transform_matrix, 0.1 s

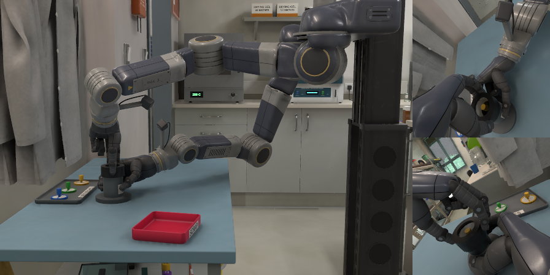R 586 123 35, 30 86 -42, 95 -33 0, 41, tips 16 19 124, 25 74 125, 8 76 125, -10 43 56, -22 42 51. L 586 125 86, 0 0 -100, -20 98 0, 51, tips 16 -15 124, 25 -81 125, 7 -81 125, -10 -43 56, -22 -42 51. Base. Camera 321 1344 331, 2 -99 -14, -100 -2 0
right matrix: 0.134 0.946 0.296 0.586 0.398 -0.325 0.858 0.123 0.907 0.003 -0.420 0.035; gripper: 0.041; thumb: 0.016 0.019 0.124; index: 0.025 0.074 0.125; middle: 0.008 0.076 0.125; ring: -0.010 0.043 0.056; little: -0.022 0.042 0.051
left matrix: -0.981 -0.195 0.002 0.586 -0.195 0.981 0.001 0.125 -0.003 0.001 -1.000 0.086; gripper: 0.051; thumb: 0.016 -0.015 0.124; index: 0.025 -0.081 0.125; middle: 0.007 -0.081 0.125; ring: -0.010 -0.043 0.056; little: -0.022 -0.042 0.051
base: 0.000 0.000 0.000

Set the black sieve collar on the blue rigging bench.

right matrix: 0.137 0.946 0.295 0.585 0.401 -0.326 0.856 0.123 0.906 0.001 -0.423 0.033; gripper: 0.027; thumb: 0.020 0.063 0.107; index: 0.021 0.049 0.118; middle: 0.006 0.051 0.116; ring: -0.010 0.043 0.055; little: -0.021 0.042 0.051
left matrix: -0.802 -0.598 0.000 0.586 -0.598 0.802 0.001 0.124 -0.001 0.001 -1.000 0.086; gripper: 0.036; thumb: 0.016 -0.036 0.121; index: 0.023 -0.070 0.124; middle: 0.007 -0.070 0.123
